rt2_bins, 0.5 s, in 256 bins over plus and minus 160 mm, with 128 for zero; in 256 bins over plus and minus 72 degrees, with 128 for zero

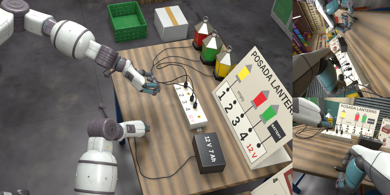R 661 65 10, 9 36 -93, 98 -21 1, 15, tips 24 34 133, 26 83 135, 9 54 93. L 825 208 126, 91 0 -41, -1 100 -2, 12, tips 24 -36 133, 26 -81 135, 9 -54 93. Base. Camera 438 -676 1164, 23 60 -76, 94 -34 1

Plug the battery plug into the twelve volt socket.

0 132 127 119 128 128 128 224 128 128 128 128 128 128 128 128 128 128 128 128 128 128 128 230 128 128 128 128 128 128 128 128 128 128 128 128
